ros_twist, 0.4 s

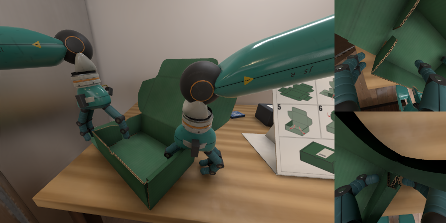R 447 -17 3, 16 -1 -99, -5 -100 0, 44, tips 0 -31 130, 12 29 131, -12 31 131. L 477 237 65, -1 -14 -99, -6 -99 14, 110, tips 0 65 146, 12 -63 147, -12 -63 147. Base. Head 8 23. Camera 199 13 270, 91 13 -39, 14 -99 0

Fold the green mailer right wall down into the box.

right_twist: {linear: {x: -0.016, y: 0.028, z: 0.043}, angular: {x: -0.06, y: -0.36, z: -0.37}}
right_gripper: {position: 0.055}
right_thumb: {thumb_x: 0.000, thumb_y: 0.009, thumb_z: -0.005}
right_index: {index_x: 0.000, index_y: 0.001, index_z: -0.003}
right_middle: {middle_x: 0.000, middle_y: -0.006, middle_z: -0.002}
left_twist: {linear: {x: 0.000, y: 0.001, z: 0.088}, angular: {x: 0.00, y: 0.00, z: 0.00}}
left_gripper: {position: 0.109}
left_thumb: {thumb_x: 0.000, thumb_y: -0.008, thumb_z: -0.001}
left_index: {index_x: 0.000, index_y: 0.005, index_z: -0.001}
left_middle: {middle_x: 0.000, middle_y: 0.005, middle_z: 0.000}
cmd_vel: {linear: {x: 0.000, y: 0.000}, angular: {z: 0.000}}
head: {pan: 0.00, tilt: 0.00}
